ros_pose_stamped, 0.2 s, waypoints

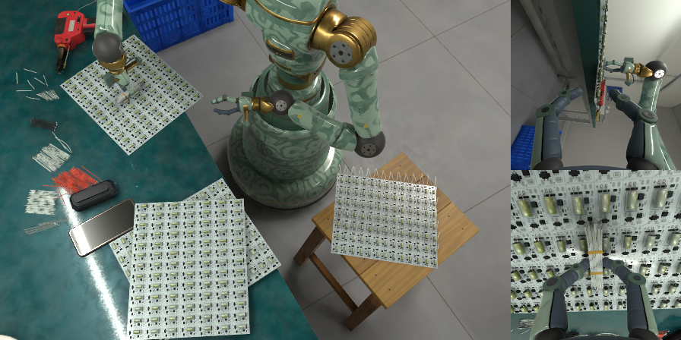R 417 -271 767, 0 0 -100, 16 99 0, 10, tips 0 -11 96, 0 10 97. L 309 -63 754, 58 -81 -9, 6 -8 100, 28, tips 0 19 96, 0 -19 97. Camera 777 395 1738, -35 -24 -91, -58 81 0
right_pose: {position: {x: 0.4172, y: -0.2714, z: 0.7674}, orientation: {x: -0.083, y: -0.997, z: 0.002, w: 0.002}}
right_gripper: {position: 0.0101}
right_thumb: {thumb_x: 0.0000, thumb_y: -0.0105, thumb_z: 0.0960}
right_index: {index_x: 0.0000, index_y: 0.0105, index_z: 0.0969}
left_pose: {position: {x: 0.3094, y: -0.0632, z: 0.7541}, orientation: {x: 0.704, y: 0.227, z: 0.206, w: 0.641}}
left_gripper: {position: 0.0278}
left_thumb: {thumb_x: 0.0000, thumb_y: 0.0194, thumb_z: 0.0962}
left_index: {index_x: 0.0000, index_y: -0.0192, index_z: 0.0965}

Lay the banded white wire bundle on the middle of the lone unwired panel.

right_pose: {position: {x: 0.4173, y: -0.2711, z: 0.7663}, orientation: {x: -0.083, y: -0.997, z: 0.001, w: 0.002}}
right_gripper: {position: 0.0183}
right_thumb: {thumb_x: 0.0000, thumb_y: -0.0155, thumb_z: 0.0960}
right_index: {index_x: 0.0000, index_y: 0.0155, index_z: 0.0969}
left_pose: {position: {x: 0.3194, y: -0.0322, z: 0.7552}, orientation: {x: 0.708, y: 0.255, z: 0.224, w: 0.619}}
left_gripper: {position: 0.0279}
left_thumb: {thumb_x: 0.0000, thumb_y: 0.0196, thumb_z: 0.0962}
left_index: {index_x: 0.0000, index_y: -0.0196, index_z: 0.0964}
